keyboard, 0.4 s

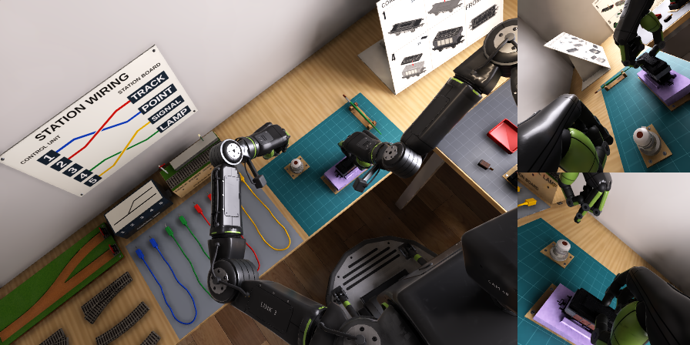R 107 988 375, -5 100 4, -62 -6 79, 6, tips 18 32 107, 19 60 108, 6 44 65, -10 42 58, -22 42 52. L -85 970 411, 18 97 14, -78 23 -58, 0, tips 21 -44 80, 18 -46 124, 6 -43 74, -10 -40 66, -22 -39 60. Base. Camera 1825, -15 93 33, 99 16 0

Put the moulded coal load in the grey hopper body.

R> f8 x6 L> d1
